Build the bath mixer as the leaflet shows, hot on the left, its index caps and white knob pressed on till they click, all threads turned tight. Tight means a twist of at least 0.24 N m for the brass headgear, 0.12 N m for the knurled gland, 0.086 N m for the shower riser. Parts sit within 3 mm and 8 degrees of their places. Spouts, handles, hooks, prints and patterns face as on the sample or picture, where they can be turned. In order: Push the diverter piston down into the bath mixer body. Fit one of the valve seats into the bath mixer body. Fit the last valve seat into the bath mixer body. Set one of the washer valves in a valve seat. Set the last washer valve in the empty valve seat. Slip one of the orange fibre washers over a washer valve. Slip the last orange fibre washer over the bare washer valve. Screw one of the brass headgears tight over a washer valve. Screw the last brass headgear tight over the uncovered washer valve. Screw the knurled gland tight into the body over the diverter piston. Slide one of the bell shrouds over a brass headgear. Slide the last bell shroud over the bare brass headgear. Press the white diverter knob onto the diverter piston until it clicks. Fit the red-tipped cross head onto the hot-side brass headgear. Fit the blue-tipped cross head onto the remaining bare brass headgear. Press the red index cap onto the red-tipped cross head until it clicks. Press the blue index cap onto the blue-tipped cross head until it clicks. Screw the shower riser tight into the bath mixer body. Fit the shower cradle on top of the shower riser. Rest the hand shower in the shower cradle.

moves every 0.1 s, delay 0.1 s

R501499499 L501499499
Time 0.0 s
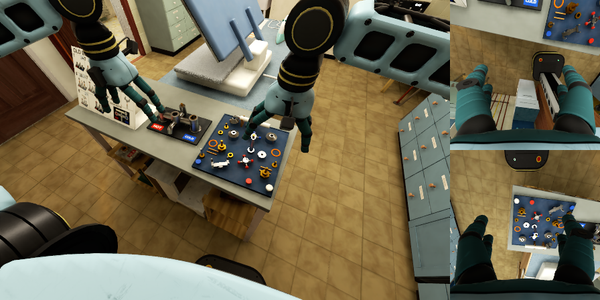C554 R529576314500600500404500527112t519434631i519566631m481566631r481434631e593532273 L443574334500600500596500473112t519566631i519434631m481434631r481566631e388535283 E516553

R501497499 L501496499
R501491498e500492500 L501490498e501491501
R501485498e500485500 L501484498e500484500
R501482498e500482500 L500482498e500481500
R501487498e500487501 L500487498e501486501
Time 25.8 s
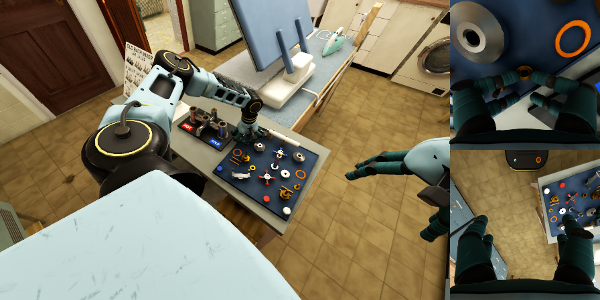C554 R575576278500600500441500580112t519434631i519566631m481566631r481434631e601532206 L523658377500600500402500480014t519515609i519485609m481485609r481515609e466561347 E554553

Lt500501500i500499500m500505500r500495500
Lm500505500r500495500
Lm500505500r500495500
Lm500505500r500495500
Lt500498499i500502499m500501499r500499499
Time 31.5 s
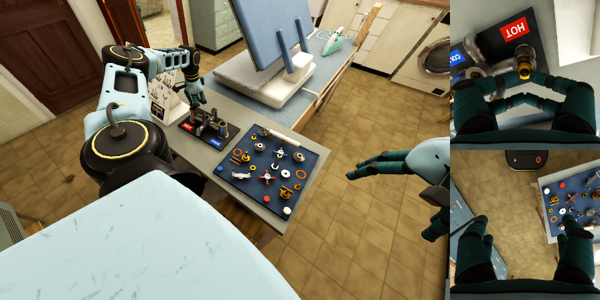C554 R576576278500600500441500580112t519434631i519566631m481566631r481434631e601532206 L466635412500600500446500584012t519513609i519486609m481494607r481506607e444555342 E554553

L501508499
L501507499
L500506498
hold
hold
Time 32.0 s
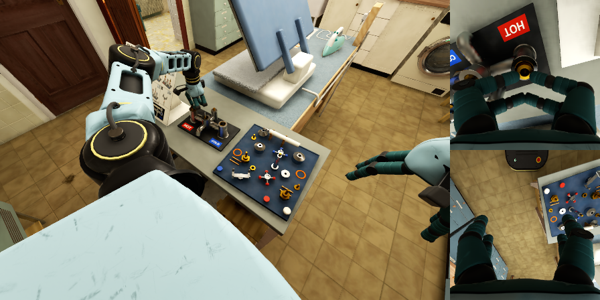C554 R576576278500600500441500580112t519434631i519566631m481566631r481434631e601532206 L466638412500600500446500584012t519513609i519486609m481494607r481506607e446556343 E554553

hold
L500503497500511500500
L501505495500522500500
L501506494500530499500
L501506493500533499500
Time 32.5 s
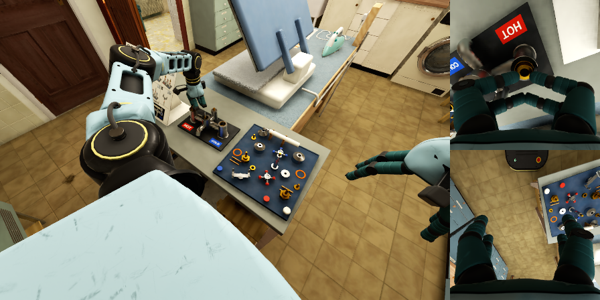C554 R576576278500600500441500580112t519434631i519566631m481566631r481434631e601532206 L467639412500600500463500593012t519513609i519485609m481494607r481506607e446556344 E554553

L500506493500533499500
L500507493500532500500
L498506495500523500500
hold
hold
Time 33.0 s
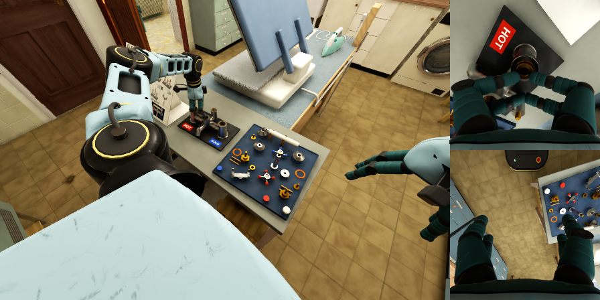C554 R575576278500600500441500580112t519434631i519566631m481566631r481434631e600532207 L467640410499600500499500600011t519513608i519486608m481494607r481506607e444556343 E554553

hold
hold
L497502499t500497499i500507497m500505497r500495497
L497500499t500499500i500502499m500502499r500498499
Lt500501500i500499500m500499500r500501500
L497499499t500503500i500497500m500497500r500503500
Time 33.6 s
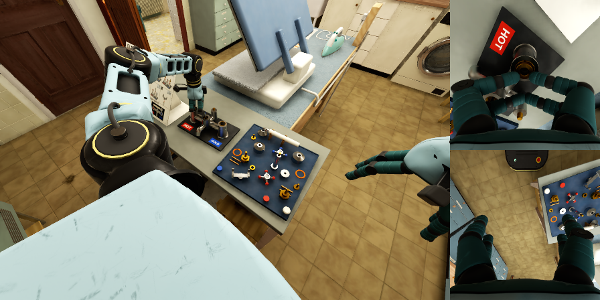C554 R575576278500600500441500580112t519434631i519566631m481566631r481434631e600532206 L467639410499600500500500600012t519513608i519485607m481494608r481506608e443556343 E554553

L498499500500499499500t500506500i500495500m500495499r500505499
L499497500500496499500t500516504i500484507m500481503r500519503
L499495502500489500500t500525515i500466522m500469516r500531516
L499493504500481500500t500528523i500465523m500465523r500535523
L497492507500470500500t500520518i500480516
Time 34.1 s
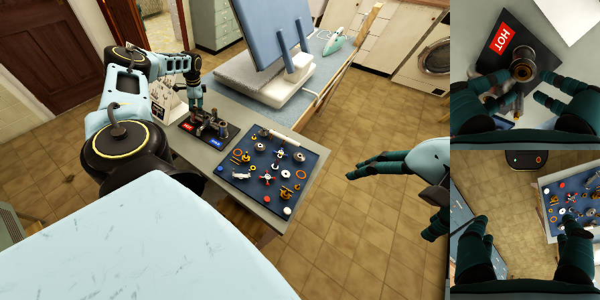C554 R576576278500600500441500580112t519434631i519566631m481566631r481434631e601532206 L467638411500600500490500599063t519537622i519458625m481468621r481532621e444556342 E554553

L495492509500462500500i500494506
L491492510501453500500i500502502
L487492510501447500500e510498504
L482491507500442500500
L479490504500438500500i500501500
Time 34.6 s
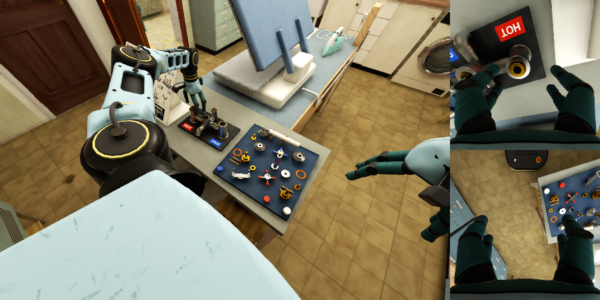C554 R576576278500600500441500580112t519434631i519566631m481566631r481434631e601532206 L463636415500600500429500571079t519547631i519452631m481453631r481547631e447556343 E554553

L477491498500436500500
L477492492500435500500
L478493486500436500500
L480494481500437500500
L485496478500441500500
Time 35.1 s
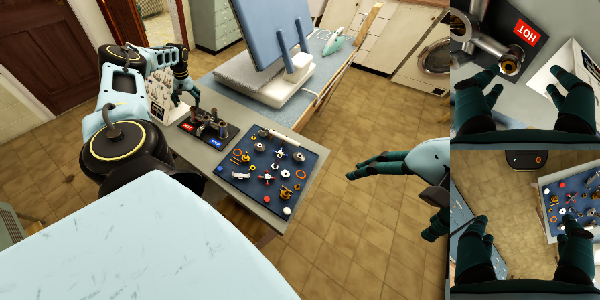C554 R576576278500600500441500580112t519434631i519566631m481566631r481434631e601532206 L455633413500600500400500495078t519547631i519453631m481453631r481547631e442555341 E554553

L490496476500445500500
L494497477500452500500r500501500
L497498479500460500500
L500499484500470500500
L501499488500479500500
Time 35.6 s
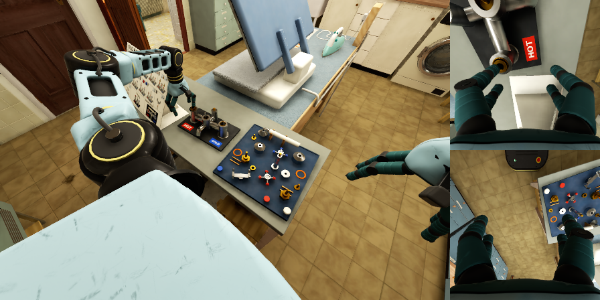C554 R576576278500600500441500580112t519434631i519566631m481566631r481434631e601532206 L451632404499600500431500427078t519547631i519453631m481453631r481547631e429554334 E554553

hold
L500499496500495499500
hold
hold
hold
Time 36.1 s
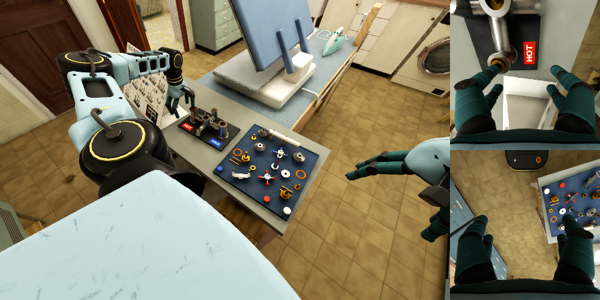C554 R576576278500600500441500580112t519434631i519566631m481566631r481434631e601532206 L451632403500600500439500421078t519547631i519453631m481453631r481547631e427554333 E554553

L498501497
L497504497
L498506498
L499507501
L500509502
L499511501
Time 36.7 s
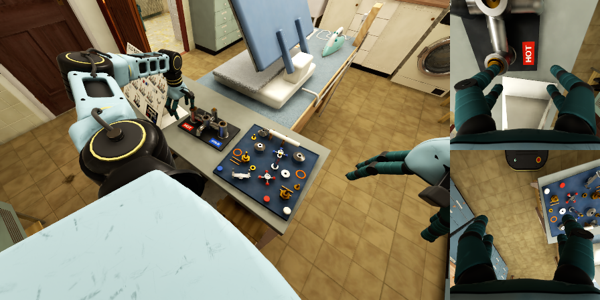C554 R576576278500600500441500580112t519434631i519566631m481566631r481434631e601532206 L451634403501600501439501421076t519547631i519455631m481453631r481547631e428554334 E554553

L498513500i500497500
L498516500i500496500
L499518501i500496501
L499519501i500496502
L498519500i500495502
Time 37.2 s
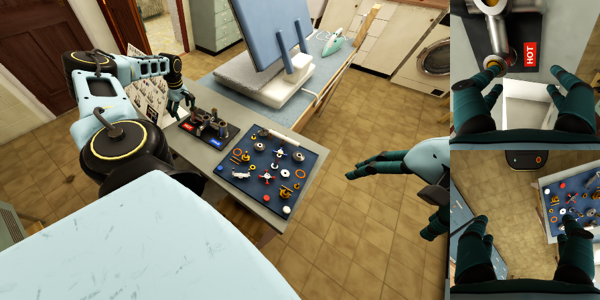C554 R576577278500600500441500580112t519434631i519566631m481566631r481434631e601532208 L451637404503600502439504421076t519547631i519455629m481453631r481547631e429554336 E554553

L497520500
L497521501i500495502
L496520502
L497517502i500496503
hold
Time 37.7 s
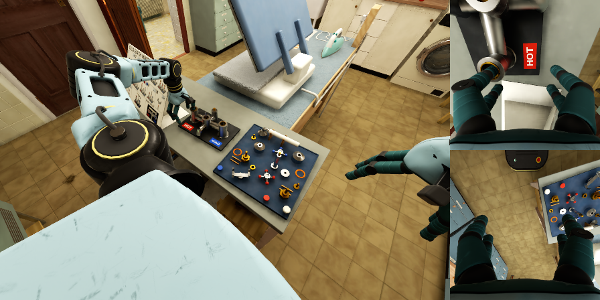C554 R576576279500600500441500580112t519434631i519566631m481566631r481434631e601532208 L451640405504600503439505421078t519547631i519453630m481453631r481547631e429555337 E554553

L497514502496499505500
hold
hold
hold
L498517502
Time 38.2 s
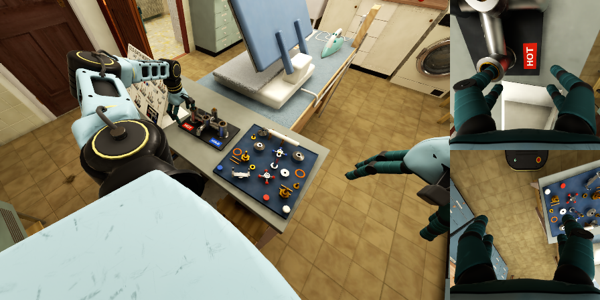C554 R576576279500600500441500580112t519434631i519566631m481566631r481434631e601532209 L450640405505600503439506421078t519547631i519453631m481453631r481547631e429555337 E554553

L499520503
hold
hold
hold
hold
L499510502
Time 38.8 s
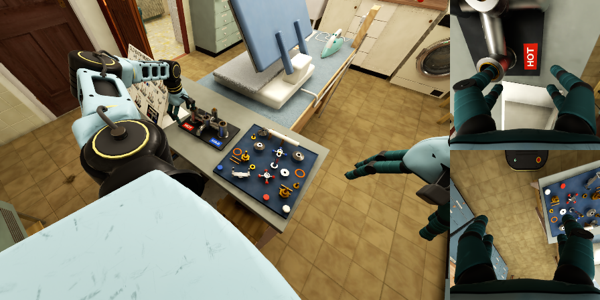C553 R576576279500600501441500580112t519434631i519566631m481566631r481434631e601532210 L451641406506600504439507421078t519547631i519453631m481453631r481547631e430555338 E554553

L500502501i500496503
L500492501
L501484500
L501479499
L500476499i500494499
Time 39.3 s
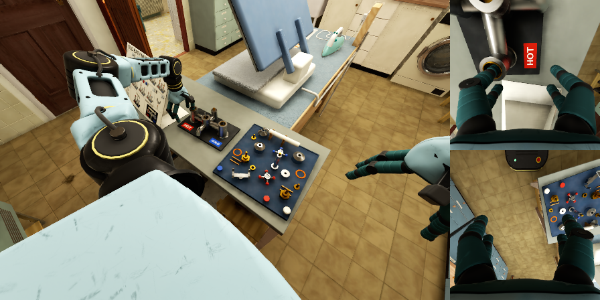C554 R576576278500600500441500580112t519434631i519566631m481566631r481434631e601532206 L451637403501600500439501421076t519547631i519455634m481453631r481547631e428554334 E554553

L500482497i500497498
L500490497i500501498
Li500503498
hold
hold
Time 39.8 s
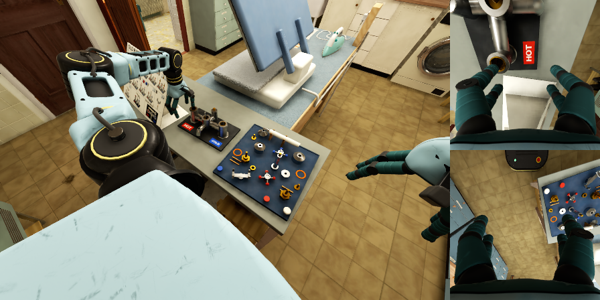C554 R576576278500600500441500580112t519434631i519566631m481566631r481434631e601532206 L451632403500600500439500421079t519547631i519452632m481453631r481547631e428554333 E554553

hold
hold
L500491498500501500500t500496498i500504497m500505496r500496497
L503484497500503500500t500489489i500513486m500513486r500487486
L510478492501509500500t500486485i500515485m500516484r500486485
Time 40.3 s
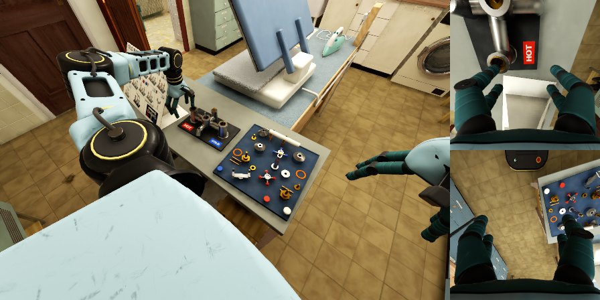C554 R576576278500600500441500580112t519434631i519566631m481566631r481434631e601532206 L451631403500600500439500421074t519545630i519455630m481456630r481545630e427554333 E554553

L519476486501516501500t500485484i500515484m500514484r500485484
L531479478501526501500t500489488i500511488m500510488r500489488
L541484472501535501500t500491492i500508491m500508492r500491491
L547491467501541501500t500492495i500508494m500508495r500492494
L551497464502544501500t500499500i500501500m500501500r500499500
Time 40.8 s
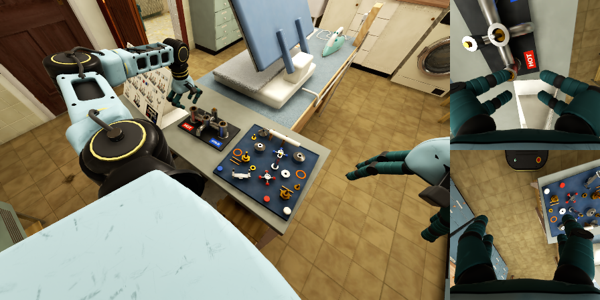C554 R576576278500600500441500580112t519434631i519566631m481566631r481434631e601532206 L462623396499600502417500445035t519525611i519474611m481474611r481526611e424553330 E554553

L552502461502545500500t500498498i500504498m500504498r500497498
L553505460501545500500t500497499i500504499m500504499r500496499
L553508459501545500500t500496497i500505497m500505497r500495497
L553510459501545499500t500495497i500507496m500507496r500492496
L552511458501544499500t500499500i500502500m500502500r500498500
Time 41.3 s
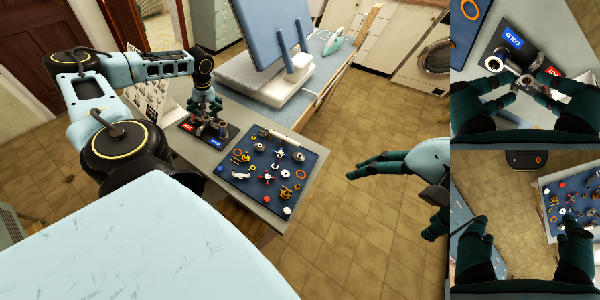C554 R576576278500600500441500580112t519434631i519566631m481566631r481434631e601532206 L482624382499600505400499500025t519521609i519479609m481479609r481521609e425552331 E554553

L552512458501544499500t500498500i500504499m500504499r500496499
L551514457502544498500t500501502i500498502m500498502r500502502
L550515457501544498500
L549517456501543498500
L548518456501543498500
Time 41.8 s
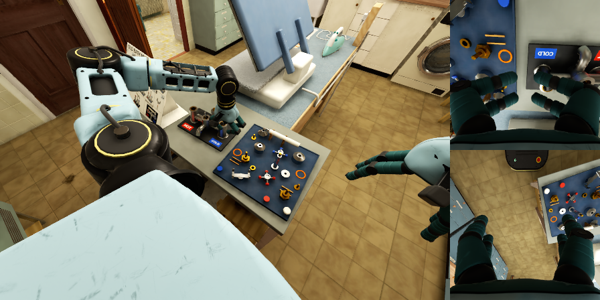C554 R576576278500600500441500580112t519434631i519566631m481566631r481434631e601532206 L506630363505600506425499566022t519519609i519481608m481482608r481519608e435554338 E554553

L547520456501542497500e536505517
L545521456501541497500e539506516
L543523458500539497500e543505515
L538525461500536498500e542509512
L529527470500528498500e535511508
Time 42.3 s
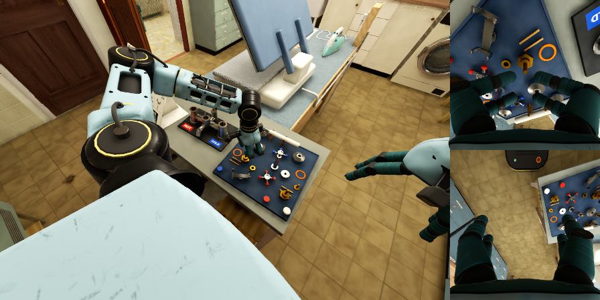C554 R575576278500600500441500580112t519434631i519566631m481566631r481434631e601532206 L526640346510599503475500597023t519520609i519481609m481481609r481519609e451557345 E554553

L519529479500520499500e528511505
L510527488500511499500e520508503
L504522494e513508501
L501513498e506506500
Le503503500
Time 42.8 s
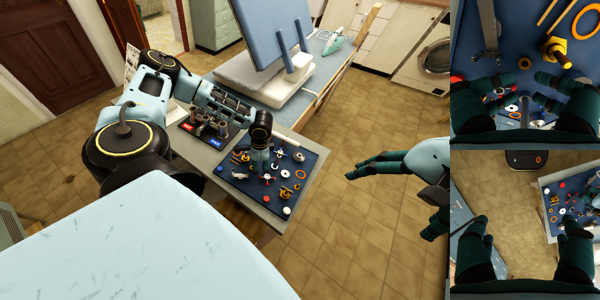C554 R575576278500600500441500580112t519434631i519566631m481566631r481434631e601532206 L533651339511599500499500600023t519520609i519481609m481481609r481519609e459561346 E554553

hold
hold
hold
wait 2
L500506498
L500511498
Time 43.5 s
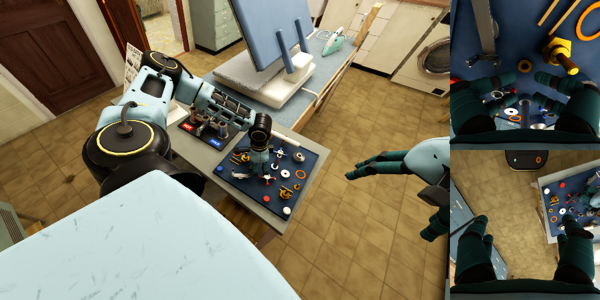C554 R575576278500600500441500580112t519434631i519566631m481566631r481434631e601532206 L533652339512599500498500600023t519520609i519481609m481481609r481519609e459561346 E554553

L500514498
L500512498
hold
hold
hold
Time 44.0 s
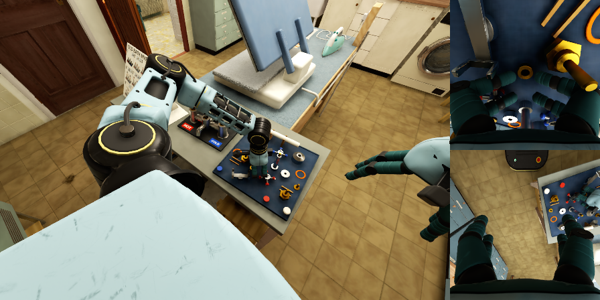C554 R575576278500600500441500580112t519434631i519566631m481566631r481434631e601532206 L533656339512599500498500600023t519520609i519481609m481481609r481519609e461562346 E554553

L500500499
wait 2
Lt500495500i500505500m500505500r500495500
hold
Lt500495500
Lt500495500i500505500m500505500r500495500
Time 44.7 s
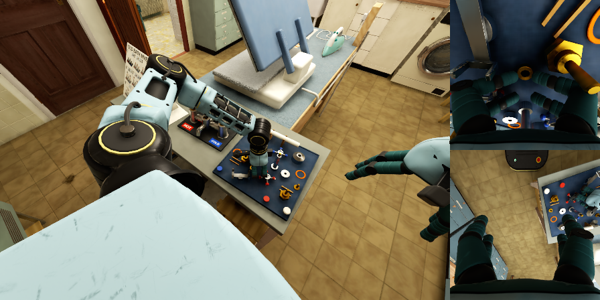C554 R575576278500600500441500580112t519434631i519566631m481566631r481434631e601532206 L533657339512599500498500600015t519515609i519484609m481484609r481516609e461563346 E554553

Lt500495500i500505500m500505500r500495500
Lt500501500r500495500
Lt500501499i500500499m500505500r500495500
Lt500501499i500500499m500505500r500495500
Lr500495500
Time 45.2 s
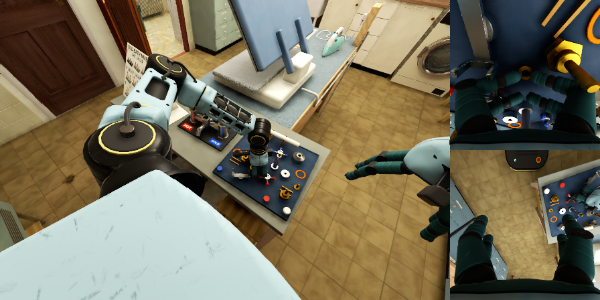C554 R575576278500600500441500580112t519434631i519566631m481566631r481434631e601532206 L533657339512599500498500600012t519514609i519486609m481491609r481509609e461563346 E554553

Lm500505500r500495500
Lt500498499i500504498m500502498r500498498
Lt500495497i500508496m500505495r500495495
Lt500493496i500510494m500507493r500493493
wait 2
Lm500506496
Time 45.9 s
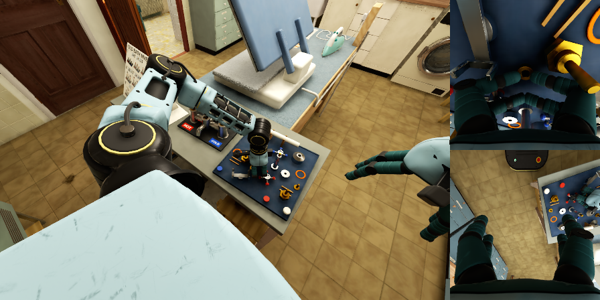C554 R575576278500600500441500580112t519434631i519566631m481566631r481434631e601532206 L533657339512599500498500600011t519514609i519486609m481494607r481505607e461563346 E554553

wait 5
L499494499
L499487499
L498478501
L496471504
L491465511
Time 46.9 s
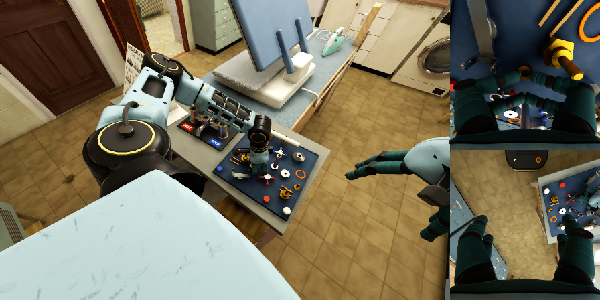C554 R575576278500600500441500580112t519434631i519566631m481566631r481434631e601532206 L532651339512599500498500600011t519514609i519486610m481494607r481505607e458560346 E554553

L486462519
L480463529
L474467537
L470473544
L467479548
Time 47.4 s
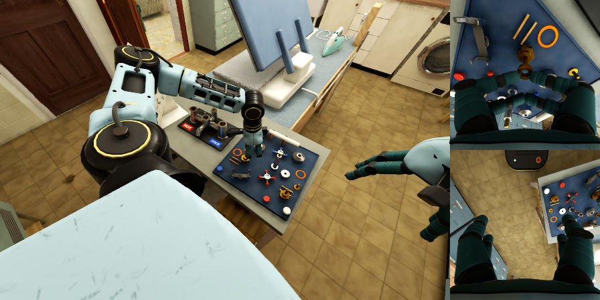C554 R575576278500600500441500580112t519434631i519566631m481566631r481434631e601532206 L524636352512599500498500600011t519513609i519486610m481494607r481505607e446556343 E554553

L465485550
L465489550
L466493549
L468496546
L472499540t500494497i500511492
